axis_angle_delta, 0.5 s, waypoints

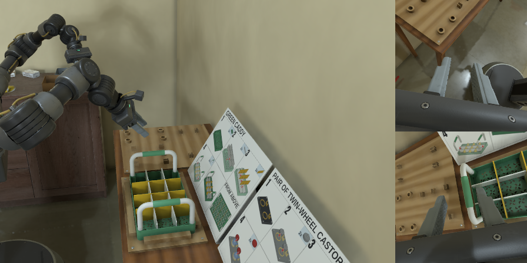R 591 -344 1046, 63 13 -76, -16 -94 -29, 44. L 493 288 1062, 20 -69 -69, -96 -27 0, 31. Base. Camera 290 -1487 1606, 36 82 -44, 92 -39 3

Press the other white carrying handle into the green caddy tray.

done
